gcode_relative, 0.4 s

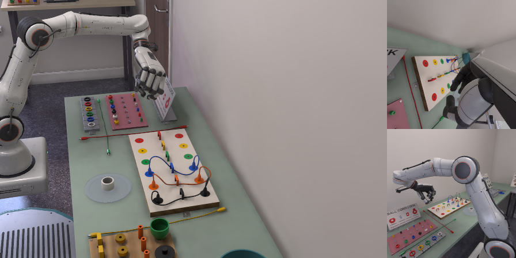R 583 18 160, -39 -30 -87, 51 -86 7, 4, tips 24 48 154, 26 85 156, 9 62 106, -14 57 94, -30 56 85. Base. Camera 301 -1518 1002, 26 81 -53, 96 -28 4

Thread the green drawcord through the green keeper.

G91 G1 X-32.2 Y-13.0 Z-11.5 A2.8 B-5.1 C-26.2 S3.2
